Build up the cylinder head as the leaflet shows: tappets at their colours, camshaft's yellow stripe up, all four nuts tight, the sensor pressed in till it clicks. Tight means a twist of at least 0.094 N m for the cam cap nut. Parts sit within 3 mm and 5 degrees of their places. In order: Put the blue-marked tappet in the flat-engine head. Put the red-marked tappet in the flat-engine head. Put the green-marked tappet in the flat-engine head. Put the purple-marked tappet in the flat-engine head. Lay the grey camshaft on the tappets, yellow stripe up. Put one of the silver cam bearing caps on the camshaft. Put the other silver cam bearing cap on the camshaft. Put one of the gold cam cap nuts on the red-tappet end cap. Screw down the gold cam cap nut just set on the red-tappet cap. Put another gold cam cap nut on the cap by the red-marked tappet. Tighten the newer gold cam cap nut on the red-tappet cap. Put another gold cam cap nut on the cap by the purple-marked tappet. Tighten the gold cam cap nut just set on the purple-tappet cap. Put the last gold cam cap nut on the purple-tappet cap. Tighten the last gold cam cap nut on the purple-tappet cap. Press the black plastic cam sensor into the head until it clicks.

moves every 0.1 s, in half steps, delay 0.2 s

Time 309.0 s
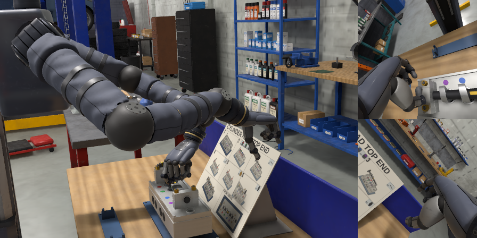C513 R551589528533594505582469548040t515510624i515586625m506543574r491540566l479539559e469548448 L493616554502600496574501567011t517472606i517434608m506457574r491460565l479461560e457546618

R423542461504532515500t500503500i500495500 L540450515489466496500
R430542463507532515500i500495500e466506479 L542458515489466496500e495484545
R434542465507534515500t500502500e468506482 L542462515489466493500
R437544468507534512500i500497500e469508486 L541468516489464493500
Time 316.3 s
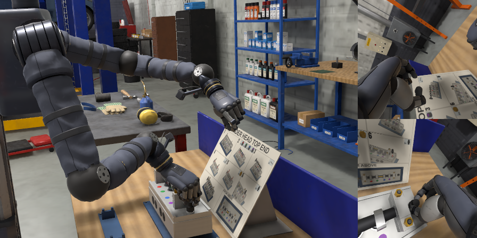C513 R501633546509598516588500453005t515532623i516561624m507545562r490543556l478541551e444583475 L538586569538592491481518597011t517472606i517434608m506457574r491460565l479461560e453536642

hold
R500526500
R500518500
R500510500e506498498
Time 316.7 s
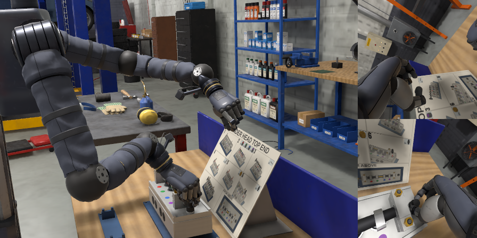C513 R501633546509598517588500453005t515533623i516561625m507545562r490543556l478541551e443583475 L537586568538592491481518597011t517472606i517434608m506457574r491460565l479461560e453536642

R500502500
R498496501
R498494501
R498492501t503529487i505471486
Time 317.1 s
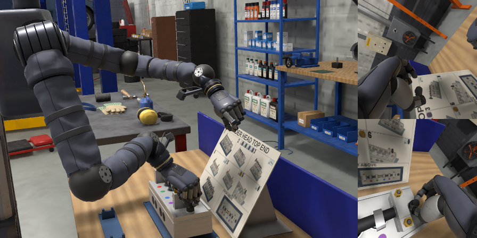C513 R501632546508598516588501453005t515533623i516561625m507545562r490543556l478541551e444583474 L538586569538592491481518597011t517472606i517434608m506457574r491460565l479461560e453536642

Rt504530487i506471486
Rt504531486i506469485
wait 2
R498496501
R498498501t503524491i505476490
R498500501t501509498i502491498
Rt500499500i500501500
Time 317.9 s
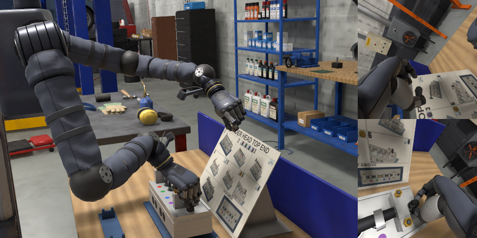C513 R501632546508598516588501453005t515533623i515561625m507545562r490543556l478541551e444583475 L538586569538592491481518597011t517472606i517434608m506457574r491460565l479461560e453536642

Rt500498500i500502500
Rt500497499i500503499
R500502500t500496500i500503500
Rt500492500i500509500m500499505r500498504l500500503
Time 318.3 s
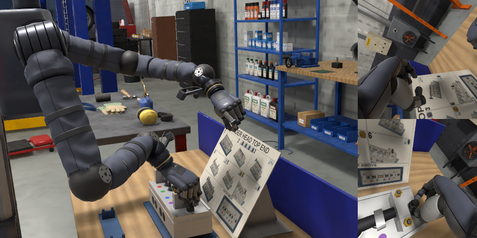C513 R500632546508598516588500453009t515530624i515564625m507545562r490543556l478541551e444583475 L538586569538592491481518597011t517472606i517434608m506457574r491460565l479461560e453536642

Rt500493501i500507501m500499506l500499503
Ri500504500m500500506r500498507l501498506
Rm500500506r500500504l500499504
R499490498m500500506r500500502l500500503
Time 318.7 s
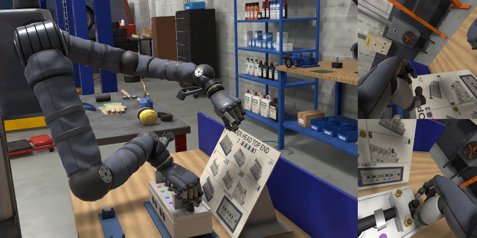C513 R501632546508598516588501453020t515523624i515572626m507544568r490541560l478540554e444583475 L538586569538592491481518597011t517472606i517434608m506457574r491460565l479461560e453536642

R499470498t501499500r500500502l500500502
R509454488498500497500
R522448473495500494500r500500502
R538450455495500491500r500500502l501500501
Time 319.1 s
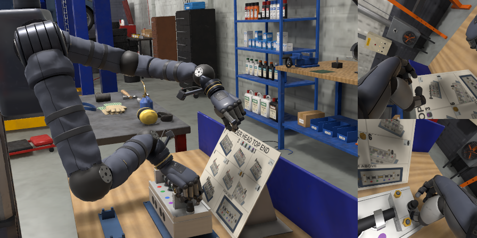C513 R501628546508598516588500453020t515522624i515572625m507544573r490541563l478540558e445583474 L538586569538592491481518597011t517472606i517434608m506457574r491460565l479461560e453536642

R553456435494502489500e523470451
R562462423493502488500r500499501e524464446
R565468421490502485500r500499501l500499501e518462445
R565474421490502485500
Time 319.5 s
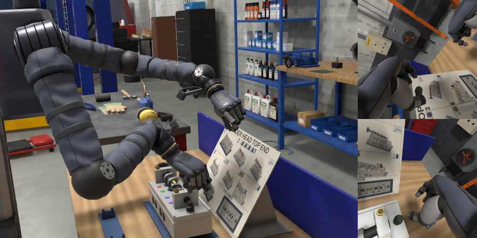C513 R510618534516598512587492452021t515522624i515572625m507544574r490541565l479540559e449577464 L538586569538592490481518597011t517472606i517434608m506457574r491460565l479461560e453536642

R565478418491502482500
R565482418491502482500
R565484418490502485500e508460455
R564486419492500486500
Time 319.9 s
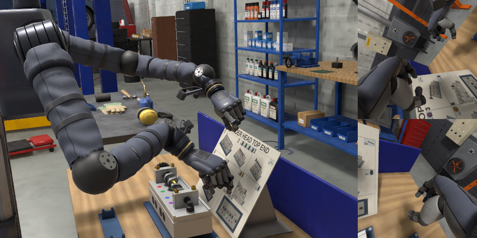C513 R525612517527596505585478452021t515522624i515572625m507544574r490540566l479539560e451569454 L538586569538592491481518597011t517472606i517434608m506457574r491460565l479461560e453536642

R562486423493500488500
R552490436495502491500
R540492451497502492500
R524496469498500494500
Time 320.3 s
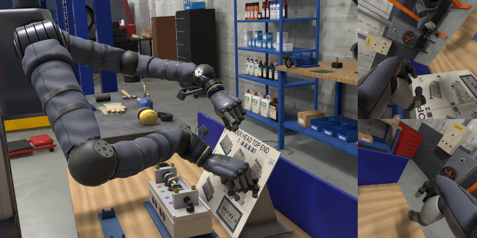C513 R539609500536593499582468453021t515522624i515572625m507544574r490540566l479539560e453562447 L538586569538592491481518597011t517472606i517434608m506457574r491460565l479461560e453536642

R510498487
hold
hold
R498500501
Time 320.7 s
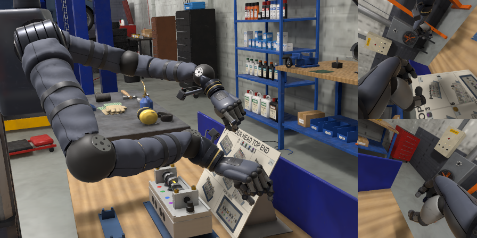C513 R544609494539592498581465453021t515522624i515572625m507544574r490540566l479539560e452560445 L538586569538592491481518597011t517472606i517434608m506457574r491460565l479461560e453536642

hold
hold
R498500501
R498502501
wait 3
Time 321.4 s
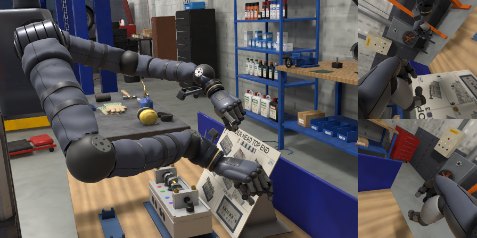C513 R543609495539592498581465453021t515522624i515572625m507544574r490540566l479539560e452561446 L538586569538592491481518597011t517472606i517434608m506457574r491460565l479461560e453536642

hold
hold
hold
hold
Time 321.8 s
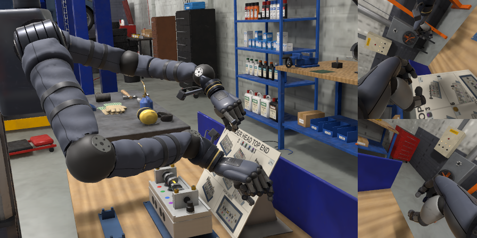C513 R543609495539592498581465453021t515522624i515572625m507544574r490540566l479539560e452561446 L538586569538592491481518597011t517472606i517434608m506457574r491460565l479461560e453536642

hold
hold
hold
hold
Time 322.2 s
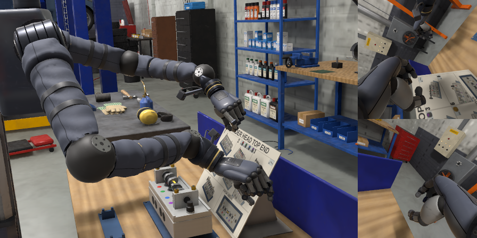C513 R543609495539592498581465453021t515522624i515572625m507544574r490540566l479539560e452561446 L538586569538592491481518597011t517472606i517434608m506457574r491460565l479461560e453536642

done
